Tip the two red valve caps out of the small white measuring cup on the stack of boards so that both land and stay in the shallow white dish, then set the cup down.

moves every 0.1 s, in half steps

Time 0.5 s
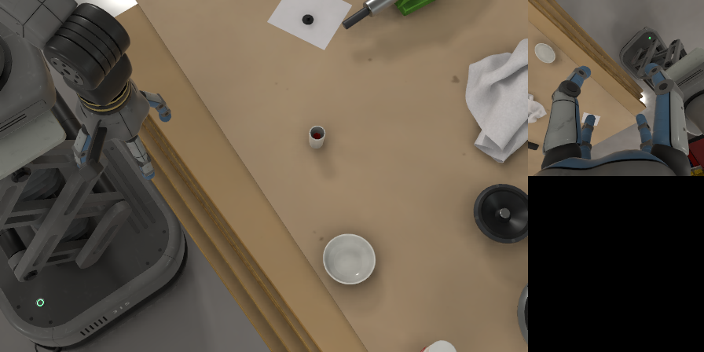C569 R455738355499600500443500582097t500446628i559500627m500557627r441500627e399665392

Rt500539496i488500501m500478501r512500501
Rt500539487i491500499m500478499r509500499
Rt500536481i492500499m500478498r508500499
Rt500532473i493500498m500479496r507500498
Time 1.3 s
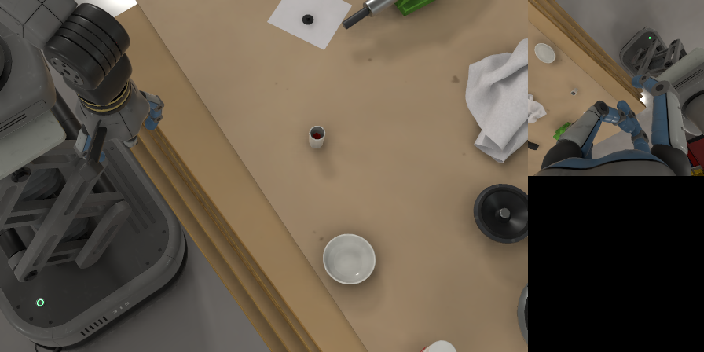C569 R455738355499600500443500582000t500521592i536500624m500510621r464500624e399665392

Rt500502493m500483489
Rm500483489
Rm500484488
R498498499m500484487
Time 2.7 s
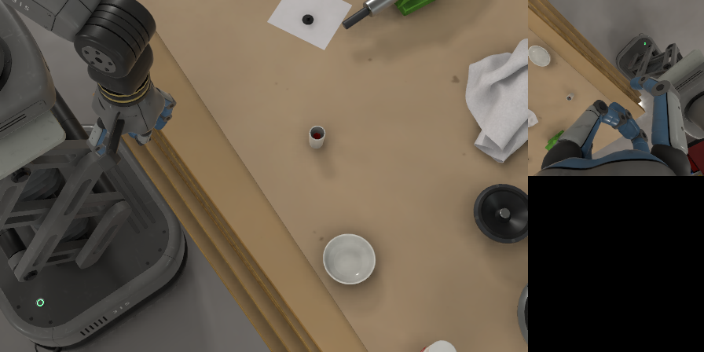C569 R458742359491599492442501581000t500521584i535500623m500497602r465500623e404667392

R546560549467494521500m500490486
R557572561457490518500m500490485
R564584572447486511500
R567592578444484499500m500491486
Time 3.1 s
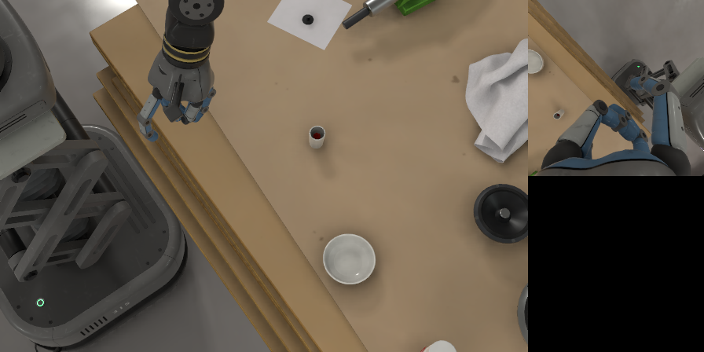C569 R470758370480590461435517574000t500522583i535500623m500497598r465500623e422673398

R568596580445480487500
R568596580449478475500
R568596577454476464500
R567594571466474455500
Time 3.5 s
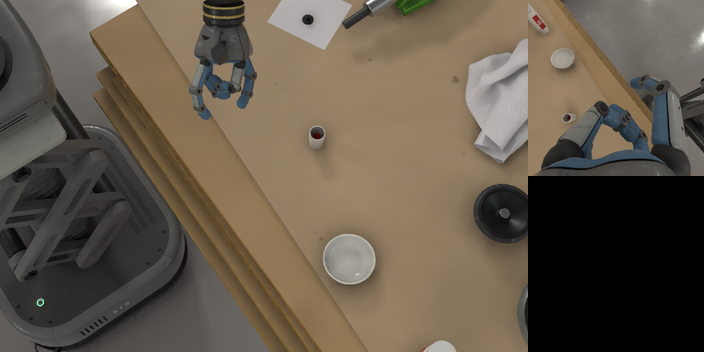C569 R486779387502569427430553549000t500523582i535500623m500496598r465500623e438690416

R564592564478476449500
R559584555489478447500
R554576545498480449500
R548564533507482453500
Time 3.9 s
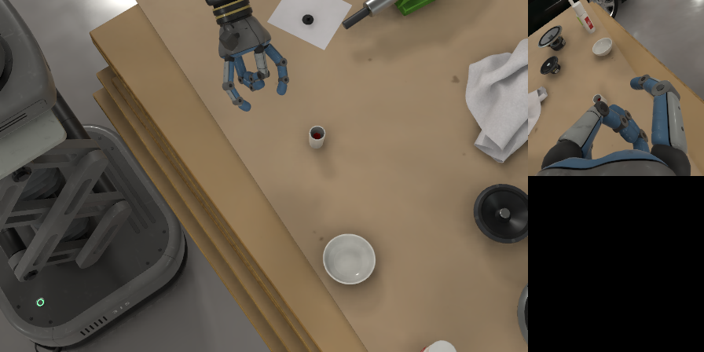C569 R500797400537553423449580531000t500523581i535500623m500496598r465500623e445709428

R541550522511486461500
R531536512512490469500
R522528507512494477500
R516516502509496484500
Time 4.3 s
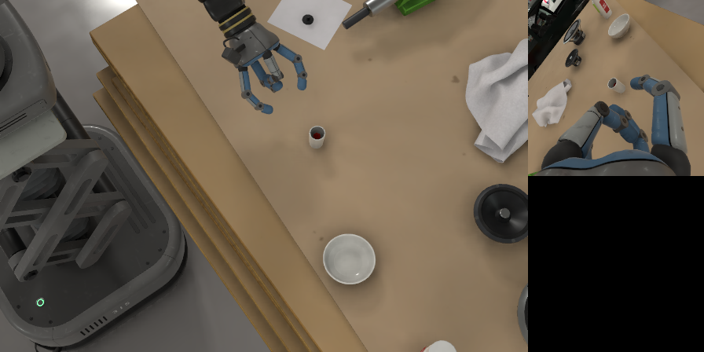C569 R508807405554548431466588534000t500523581i535500623m500496597r465500623e447719430

R508508499504498491500
Rm500491488
R500498497501500498500
R500498497
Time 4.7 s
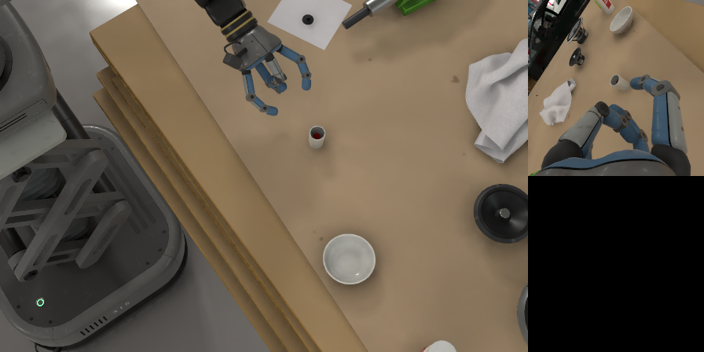C569 R509808405557547433469588536000t500523581i535500623m500496597r465500623e447720430

hold
R501498496
R505502494
R510510490
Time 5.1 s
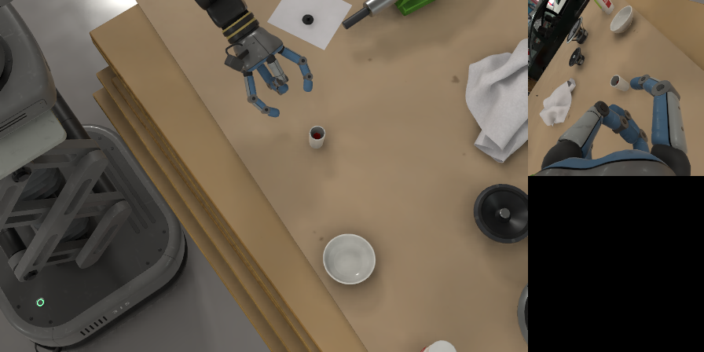C569 R510809404557547433470588536000t500523581i535500623m500496597r465500623e448721430

R517518483
R523522475
R528526471m500491487
R530528470
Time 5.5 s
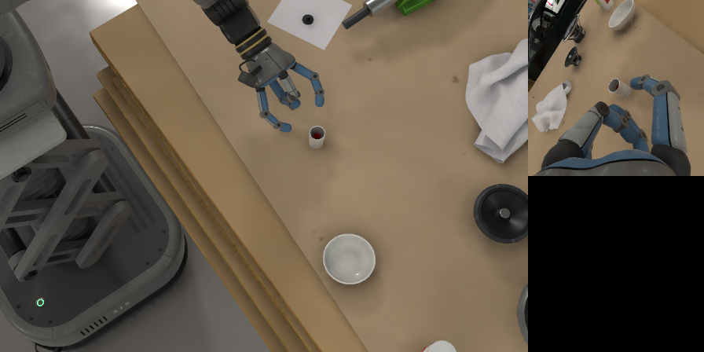C569 R516814399557547433470588536000t500523581i535500623m500496597r465500623e450727426

R527526470
R521522471
R515514479
R511508485
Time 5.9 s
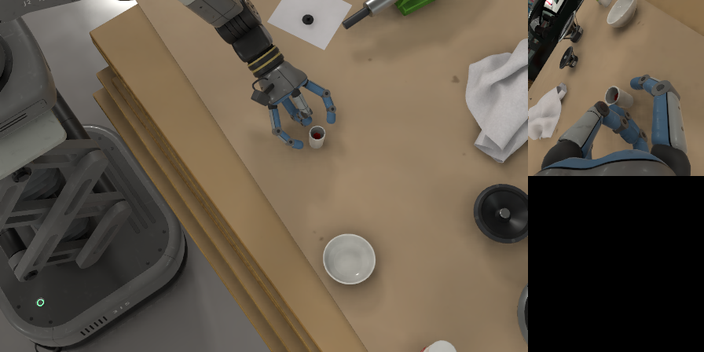C569 R520819394557547433469588536000t500523580i535500623m500495597r465500623e452734422

hold
hold
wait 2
Ri498500500r502500500
Ri491500502r509500502
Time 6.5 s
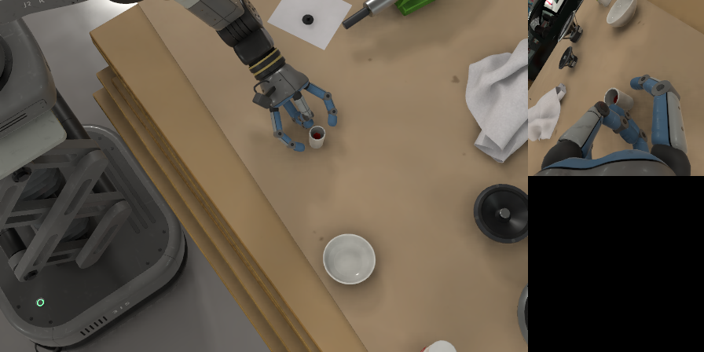C569 R520819393557547433470588536000t500523580i535500623m500495597r465500623e452735421

hold
Ri490500502r510500502
Ri487500499r513500499
Ri488500498r512500498
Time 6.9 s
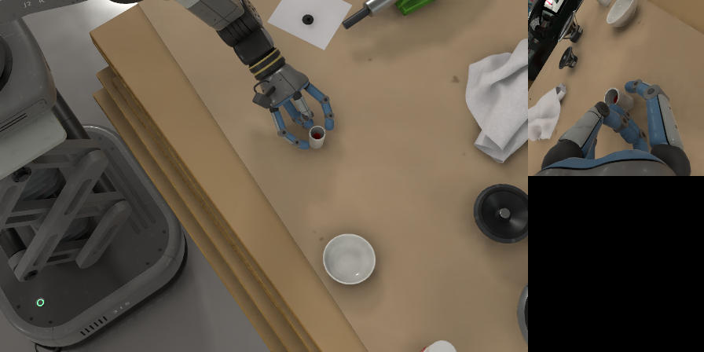C569 R520819393557547433470588536000t500523581i524500625m500495597r476500625e452735421

hold
hold
Ri493500498r507500498
Ri490500497r510500497
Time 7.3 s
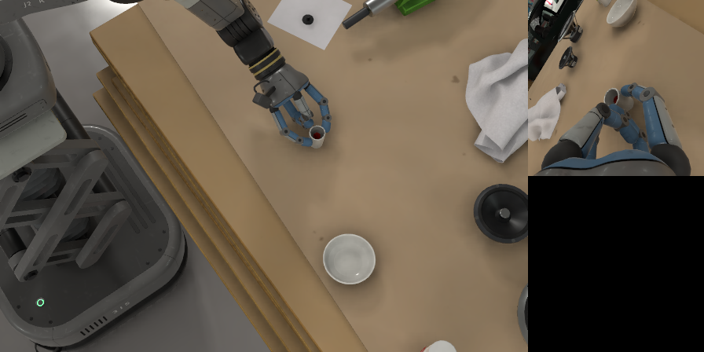C569 R520819393557547433470588536000t500523581i518500624m500495597r482500624e452735421

Ri487500496r513500496
Ri485500494r516500494
Ri483500493r518500492
Ri482500491r518500491
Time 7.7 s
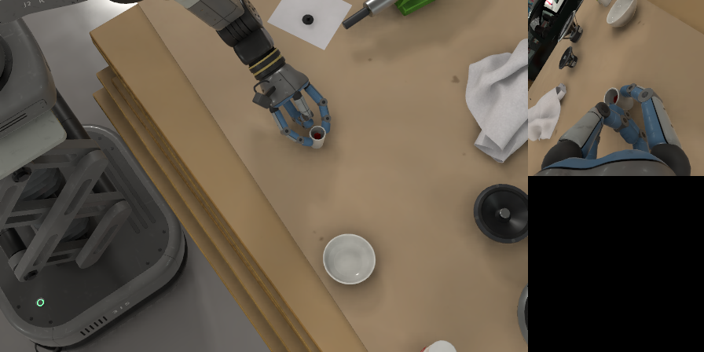C569 R520819393557547433470588536000t500523580i517500625m500495596r482500625e452735421

R498492499
R500484497
R501474496
R501466491
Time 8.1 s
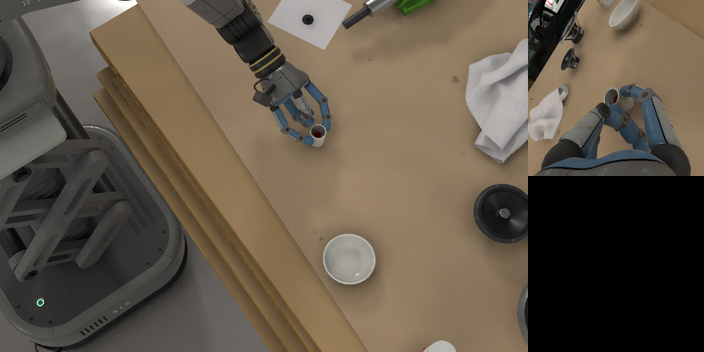C569 R520817393557547433470588536000t500523580i517500625m500495597r483500625e452732421

R504462481
R506464468
R511472454
R517480440502502497500
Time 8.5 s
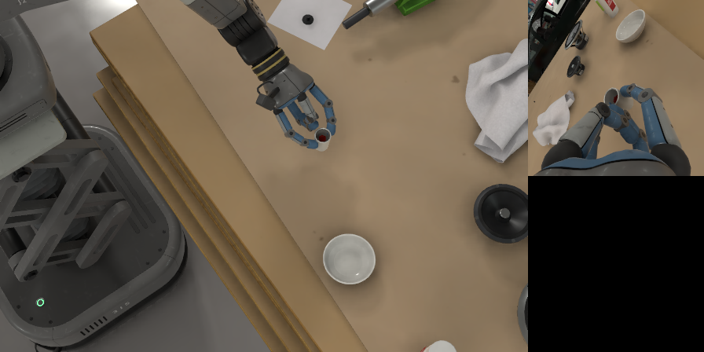C569 R522810387557547433469588536000t500523580i517500625m500495596r483500625e453725417

R521488424508508489500
R522494412515514479500
R524496406525520469500
R526496403534526460500
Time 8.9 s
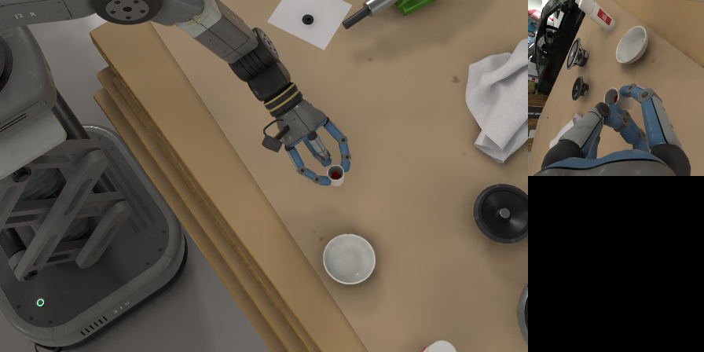C569 R527808371557547432482587546000t500523580i517500625m500495596r483500625e455726405

R525498402540532452500
R525498404545536446500
R523496415547536445500
R519496427545534449500
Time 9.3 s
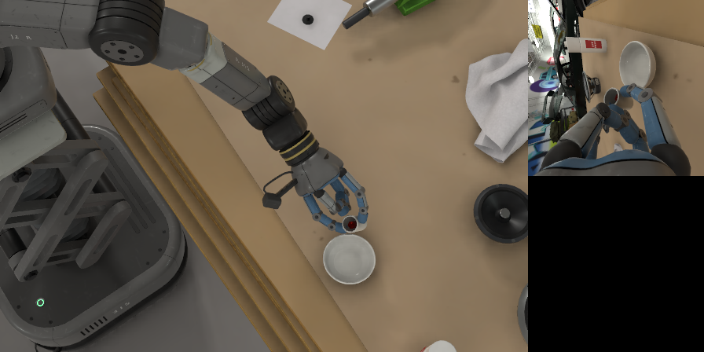C569 R533808349557547433532563571000t500523580i517500625m500495597r483500625e455731393

R514496441537530456500
R510498455529524464500
R507496470519516477500
R504496481512510487500
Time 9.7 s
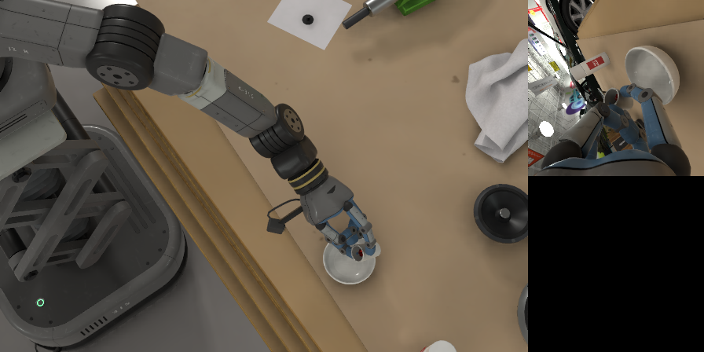C569 R536808339557547432558536573000t500523580i517500625m500495596r483500625e454735388

R500498490506504492500
hold
hold
hold
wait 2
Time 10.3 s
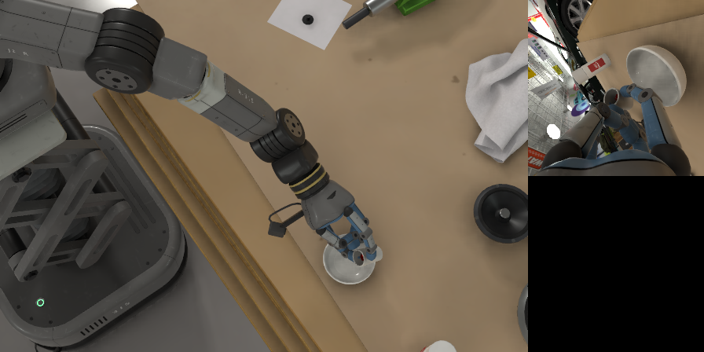C569 R536808337557547433561530573000t500523580i517500625m500495596r483500625e454736387

R497496500
hold
hold
hold
R497498500509506491500
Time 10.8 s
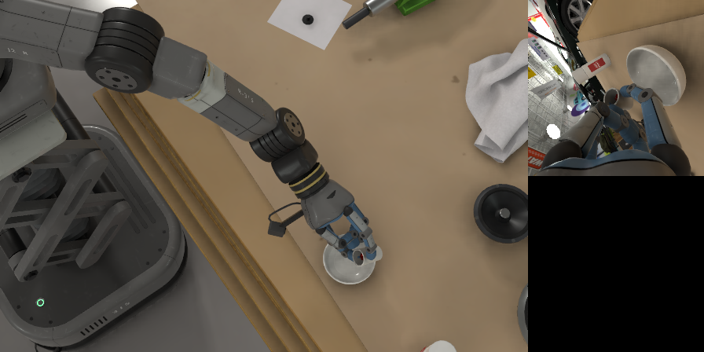C569 R536808337557547433561530573000t500523580i517500625m500495596r483500625e454735387

R497498500518516479500
R496498499533526462500
R494498501542534449500
R494498501551540441500
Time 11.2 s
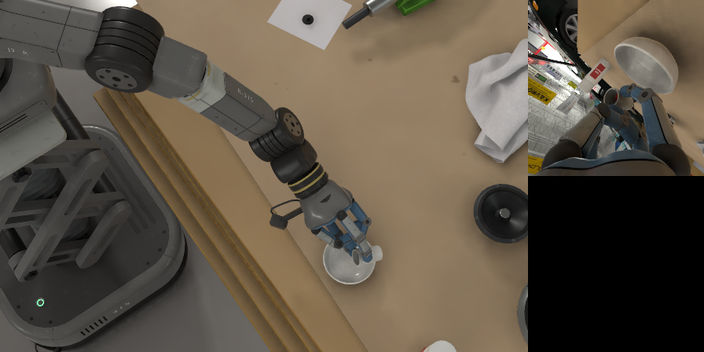C569 R536808337557547432578497563000t500523580i517500625m500495596r483500625e454735387

R494500501556544434500
R496502499558546431500
R498506499554544433500
R498506499548538438500
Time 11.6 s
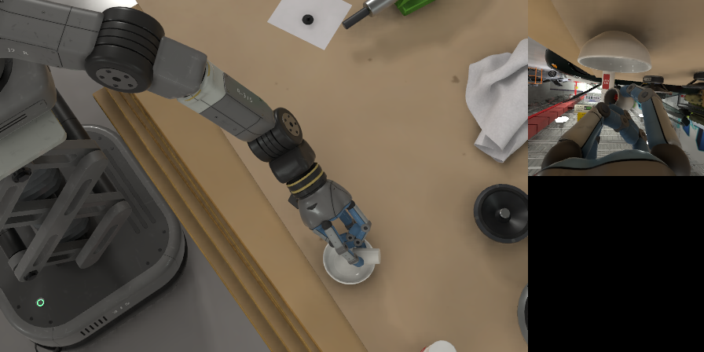C569 R535809338557546432576439522000t500523580i517500625m500495596r483500625e454736387

R497504500544534443500
R497502500537528453500
R498500499529522464500
R498500499518516476500
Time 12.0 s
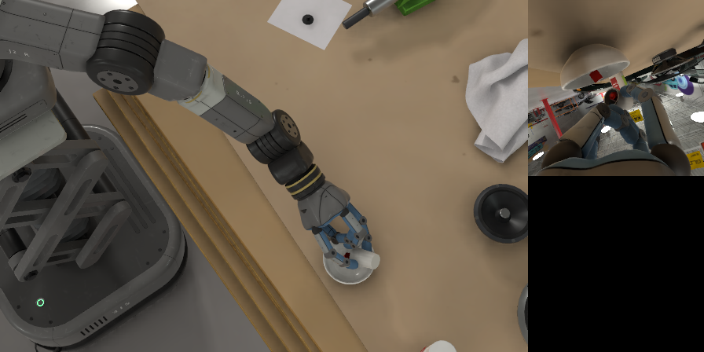C569 R535810338558544432550415487000t500523580i517500625m500495596r483500625e454738387

R498498499511510485500
R497498500506504492500
hold
hold
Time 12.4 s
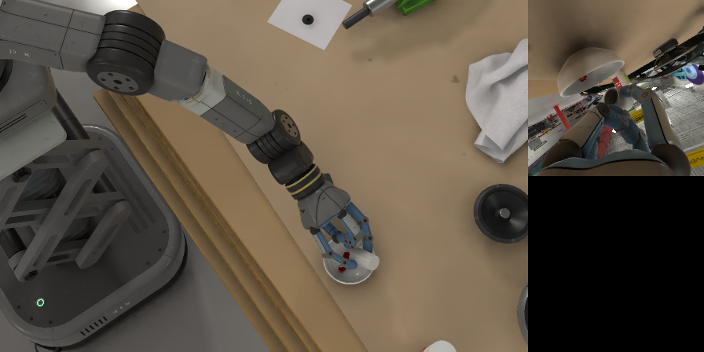C569 R535811338558544431543412481000t500523580i517500625m500495596r483500625e454738387

hold
R498494499496496505500
R498492499492494511500
R499490502485488521500
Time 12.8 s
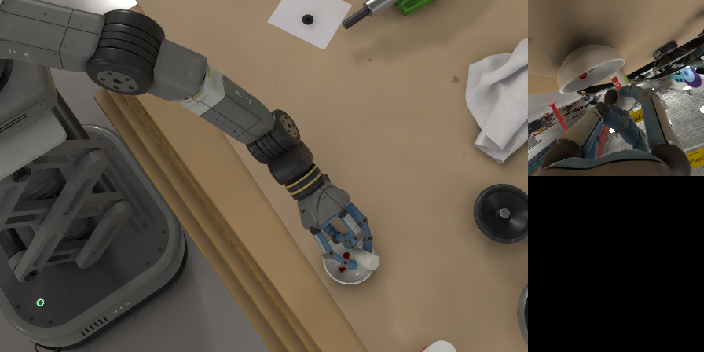C569 R535810337558544431547413484000t500523580i517500625m500495596r483500625e454737387

R499488504476482529500
R496488509469476539500
R491492519462470549500
R489496529456464557500
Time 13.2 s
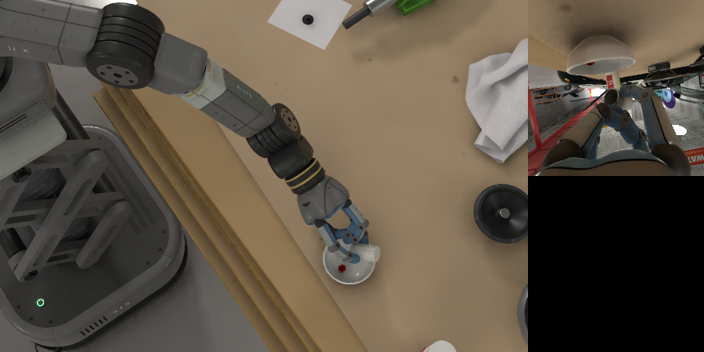C569 R535809340557545432571430513000t500523580i517500625m500495596r483500625e454734388

R488498541453462560500
R485498551451460561500
R482496561449460559500
R478498571449460559500
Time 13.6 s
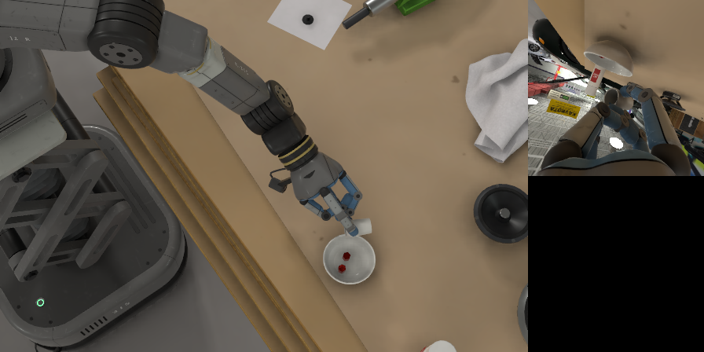C569 R532808351557547433581479554000t500523580i517500625m500495596r483500625e455729394

R477498579449460559500
R477498582449460559500
R476498584448460561500
R474500583448460561500
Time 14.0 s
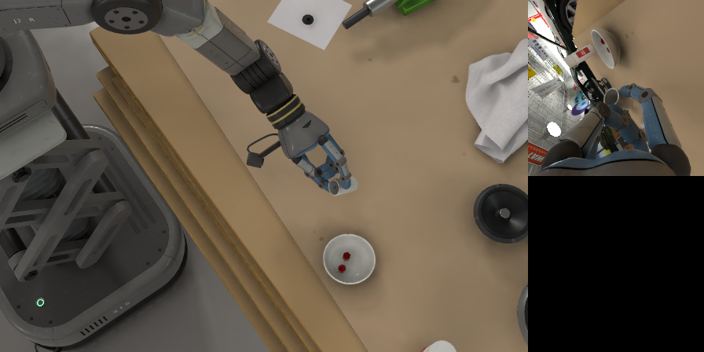C569 R527808369557547433557537574000t500523580i517500625m500495596r483500625e455726405

R477498579449460559500
R478498573449460559500
R480502565452460559500
R484508555455464554500
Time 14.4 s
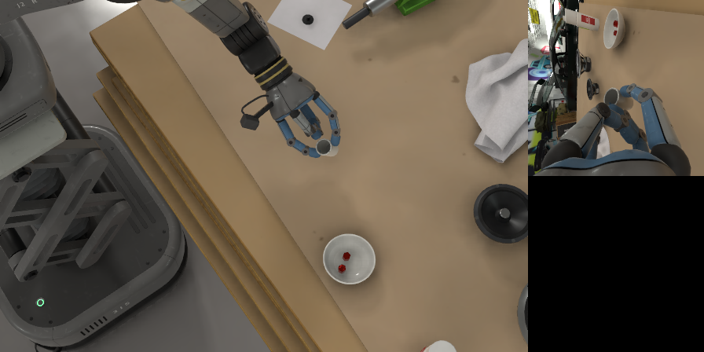C569 R523809385557547433509578562000t500523580i517500625m500495596r483500625e453724416

R487512545460468548500
R489518532468476536500
R492520521478482526500
R496522512485488517500
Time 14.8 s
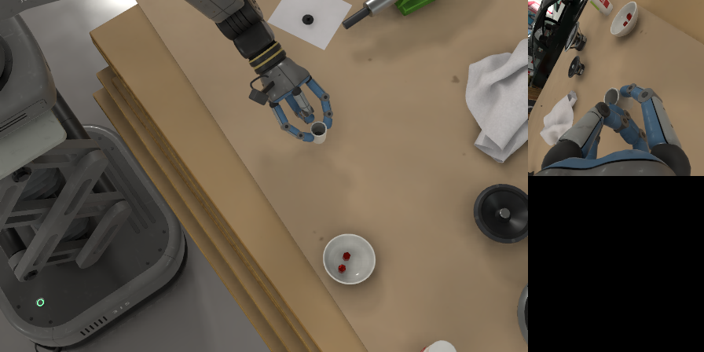C569 R520813393557547432474588540000t500523580i517500625m500494596r483500625e452728421

R498524506493494510500
R497522500498498503500
R500518497
R500514497
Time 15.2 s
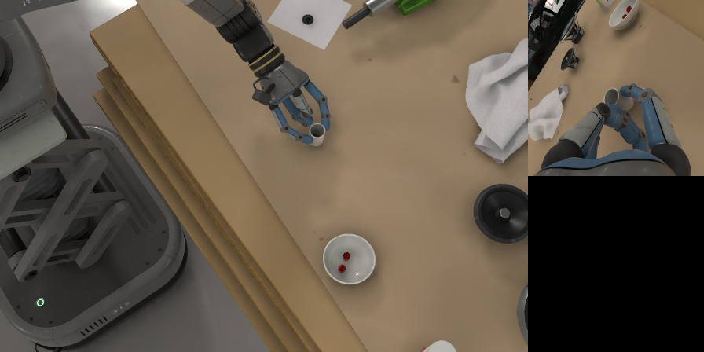C569 R520818394557547432470588535000t500523580i517500625m500495596r483500625e452733422

R498508499
R498502499
hold
hold
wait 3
